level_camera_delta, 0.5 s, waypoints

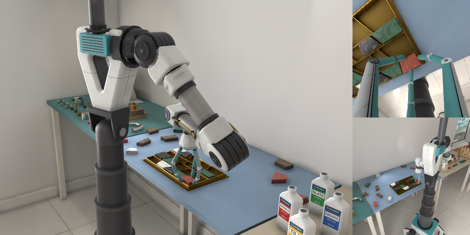R 56 723 1391, 0 100 0, -42 1 -91, 43, tips 0 -26 199, 24 14 199, -26 14 199. Base. Camera 752, 0 31 95, 100 0 0

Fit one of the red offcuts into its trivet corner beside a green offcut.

R500496500500500500511t500492500i506503500m494504500 B500500500
